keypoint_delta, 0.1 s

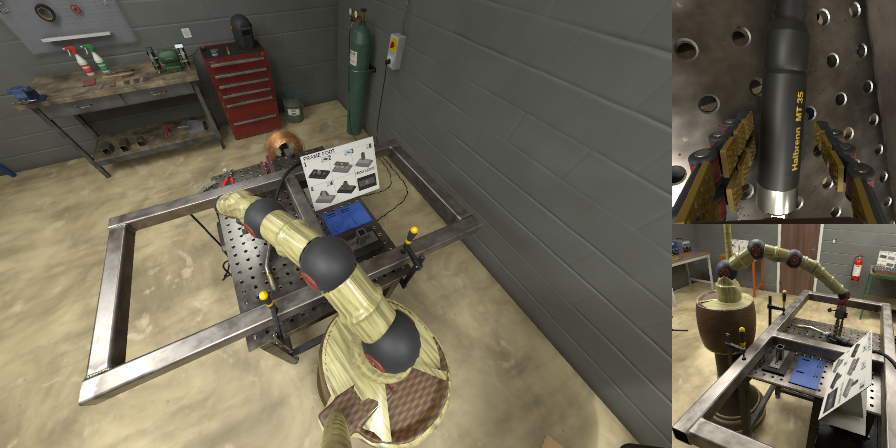R -331 936 648, 40 89 21, 89 -44 16, 58. Base. Camera 976, 0 81 59, 100 -1 0

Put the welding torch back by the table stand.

R490463495502500499502500496 B500500500
